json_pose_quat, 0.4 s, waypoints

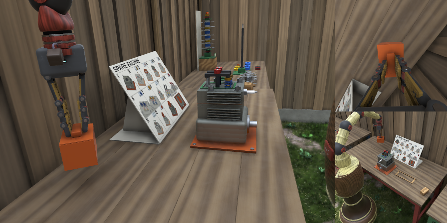R 774 176 173, 1 0 -100, 83 56 1, 21. Base. Camera 390 629 381, 31 -89 -33, -95 -30 -7
{"arm": {"position": [0.774, 0.176, 0.173], "rotation": [0.001, 0.471, 0.882, 0.003], "gripper": 0.021}, "base": [0.000, 0.000, 0.000]}

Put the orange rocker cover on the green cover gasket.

{"arm": {"position": [0.695, 0.077, 0.238], "rotation": [-0.004, 0.349, 0.937, -0.001], "gripper": 0.012}}
